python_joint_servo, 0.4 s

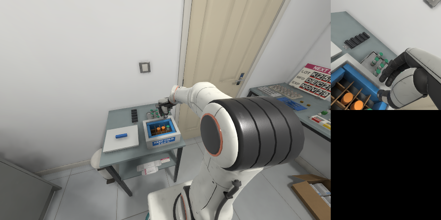R joints 8 0 121 17 30 -43, 596 -9 145, 0 2 -100, 99 15 0, 19, tips 21 46 177, 33 87 178, 9 86 178, -14 57 93, -30 55 85. Torso joints 494. Base. Camera 23 134 710, 73 -20 -65, -26 -97 0
arm.servo_j([0.136, -0.006, 2.105, 0.301, 0.529, -0.748])
arm.gripper.move(0.019)
arm.move_thumb(0.021, 0.046, 0.177)
arm.move_index(0.033, 0.087, 0.178)
arm.move_middle(0.009, 0.086, 0.178)
arm.move_ring(-0.014, 0.057, 0.093)
arm.move_little(-0.030, 0.055, 0.085)
torso.move(0.494)
base.move(0.000, 0.000, 0.000)

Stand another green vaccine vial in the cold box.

arm.servo_j([0.018, 0.161, 1.922, -0.091, 0.449, -0.130])
arm.move_thumb(0.021, 0.047, 0.177)
